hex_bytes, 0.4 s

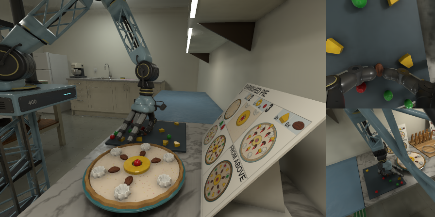R -81 285 624, -6 99 -9, -54 -11 -84, 10, tips 0 -20 158, 30 120 161, 0 13 160, -30 119 162. Camera 305, 1 25 97, 100 -3 0

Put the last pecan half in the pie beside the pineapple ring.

82B8476FA800800800F368008008008008008008008008008007EA807
